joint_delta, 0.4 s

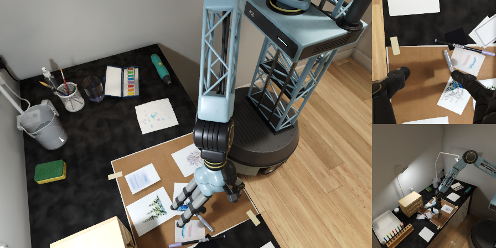R joints -22 54 24 95 -15 22 51, 625 523 79, 4 31 -95, 100 -7 1, 83, tips 0 -61 176, 30 125 157, 0 45 176, -30 125 157. Torso joints 525. Camera 809 708 835, -24 -53 -81, -91 41 0

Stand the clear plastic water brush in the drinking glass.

R400548445363423639493470t500515495i500501500m500482484r500500500
